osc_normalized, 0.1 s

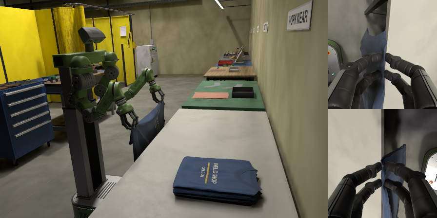R 434 -290 944, 38 1 -92, -92 -1 -38, 0, tips 18 -6 147, 18 11 147, -18 10 147, -18 -6 147. L 431 308 944, 38 1 -92, 92 2 38, 1, tips 18 9 147, 18 -8 146, -18 -8 146, -18 8 147. Base. Camera 1011 -1575 1448, -27 92 -28, 96 27 -5

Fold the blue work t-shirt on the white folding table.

[0.007, 0.000, -0.003, 0.000, 0.000, 0.000, 1.00, 0.000, 0.000, 0.000, 0.000, 0.000, 0.000, 0.000, 0.000, 0.000, 0.000, 0.000, 0.000, 0.007, 0.000, -0.003, 0.000, 0.000, 0.000, 0.99, 0.000, 0.000, 0.000, 0.000, 0.000, 0.000, 0.000, 0.000, 0.000, 0.000, 0.000, 0.000, 0.124, 0.000, 0.004]
